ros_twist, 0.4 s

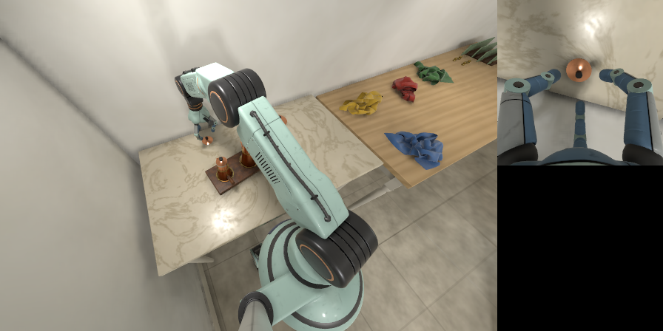R 641 141 79, -1 0 -100, 16 99 0, 67, tips 0 -42 146, 36 21 147, -36 21 146. Base. Camera 31 182 701, 47 -22 -86, -42 -91 0

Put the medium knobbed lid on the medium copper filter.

twist: {linear: {x: 0.000, y: 0.001, z: -0.013}, angular: {x: 0.00, y: 0.00, z: 0.00}}
gripper: {position: 0.068}
thumb: {thumb_x: 0.000, thumb_y: 0.000, thumb_z: 0.000}
index: {index_x: 0.000, index_y: 0.000, index_z: 0.000}
middle: {middle_x: 0.000, middle_y: 0.000, middle_z: 0.000}
cmd_vel: {linear: {x: 0.000, y: 0.000}, angular: {z: 0.000}}
